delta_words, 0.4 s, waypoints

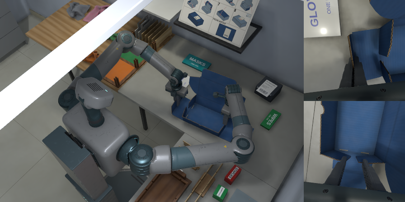R 305 1511 938, 0 100 -1, 53 1 85, 45. L 28 1564 1103, 2 100 0, 85 -2 -52, 2. Base. Camera 1598, -7 81 58, 100 8 0

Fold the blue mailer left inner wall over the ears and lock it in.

R left 2 down 13 near 1 tipnear 1 tipleft 1 open 2 L right 29 up 50 near 17 tipaway 1 tipleft 1 close 2 B500500500
